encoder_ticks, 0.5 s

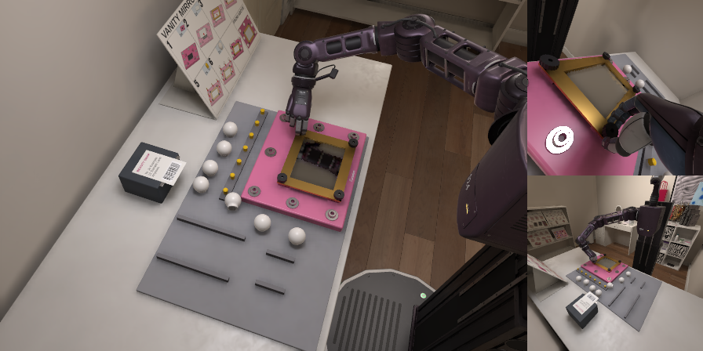R joints 73 51 -96 61 129 -71 -103, 490 -271 64, 0 0 -100, -16 99 0, 19, tips 13 23 105, 20 55 105, 5 55 105, -8 34 55, -18 32 50. Torso joints 701. Base. Camera 374 517 943, 15 -55 -82, -95 -32 4
2873,2625,952,2747,3519,1240,881,19,13,23,105,20,55,105,5,55,105,-8,34,55,-18,32,50,701,0,0,2048

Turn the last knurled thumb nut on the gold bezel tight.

2872,2719,926,2910,3495,1475,1149,2,17,58,87,17,37,99,4,39,97,-8,34,51,-16,32,47,703,0,0,2048
